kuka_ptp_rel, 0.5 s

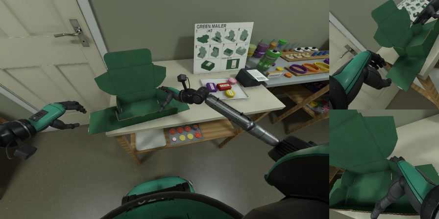R joints 28 45 -36 110 57 -40 65, 513 -62 55, -2 83 -56, 98 -9 -17, 96, tips 16 -37 106, 21 130 107, 4 130 108, -12 131 104, -31 125 83. L joints -31 60 24 128 80 -28 -19, 444 273 88, 36 -26 -89, -78 44 -44, 44, tips 15 -18 125, 21 -76 126, 4 -78 126, -12 -78 122, -27 -78 109. Torso joints 233. Base. Head -11 45. Camera 136 -16 477, 59 -14 -79, -19 -98 3

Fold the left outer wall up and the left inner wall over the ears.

R: SET_index({index_x -1.0, index_y -0.4, index_z -0.2})
L: PTP_REL {A1 9.54, A2 -13.72, A3 -2.23, A4 -16.34, A5 34.50, A6 -20.44, A7 -49.86}
L: GRIP(24.2)
L: SET_thumb({thumb_x 0.0, thumb_y -9.8, thumb_z 0.1})
L: SET_index({index_x 0.0, index_y 10.2, index_z 0.0})
L: SET_middle({middle_x 0.0, middle_y 9.9, middle_z 0.1})
L: SET_ring({ring_x 0.0, ring_y 8.4, ring_z 0.0})
L: SET_little({little_x -0.8, little_y 8.2, little_z 0.0})
